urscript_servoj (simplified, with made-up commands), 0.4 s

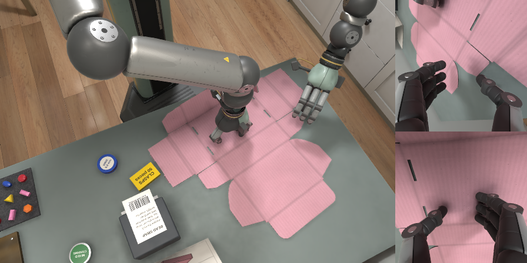R joints 81 15 -112 82 -65 -5 68, 521 -67 21, 0 1 -100, 1 100 1, 52, tips 0 -35 145, 23 34 147, 0 35 147, -23 33 147. L joints 74 47 -104 88 -29 6 66, 610 147 62, 28 -55 -78, -35 70 -62, 55, tips 0 37 145, 23 -35 147, 0 -35 147, -23 -35 147. Torso joints 799. Base. Camera 769 -356 835, -34 24 -91, 58 81 0
right: servoj([1.4215, 0.2672, -1.9496, 1.4338, -1.1296, -0.0903, 1.1798])
right: rq_move(150)
right: set_thumb([0.000, -0.035, 0.145])
right: set_index([0.023, 0.034, 0.147])
right: set_middle([0.000, 0.035, 0.147])
right: set_ring([-0.023, 0.033, 0.147])
left: servoj([1.2919, 0.8170, -1.8130, 1.5362, -0.5055, 0.1008, 1.1471])
left: rq_move(145)
left: set_thumb([0.000, 0.037, 0.145])
left: set_index([0.023, -0.035, 0.147])
left: set_middle([0.000, -0.035, 0.147])
left: set_ring([-0.023, -0.035, 0.147])
set_torso([0.799])
set_base([0.000, 0.000, 0.0000])

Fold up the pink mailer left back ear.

right: servoj([1.4032, 0.2628, -1.9618, 1.4214, -1.1151, -0.1001, 1.1744])
right: rq_move(182)
right: set_thumb([0.000, -0.033, 0.145])
right: set_index([0.023, 0.032, 0.148])
right: set_middle([0.000, 0.032, 0.147])
right: set_ring([-0.023, 0.035, 0.147])
left: servoj([1.2877, 0.8107, -1.8124, 1.5258, -0.5042, 0.1031, 1.1450])
left: set_thumb([0.000, 0.036, 0.145])
set_torso([0.798])
set_base([0.000, 0.000, -0.0004])
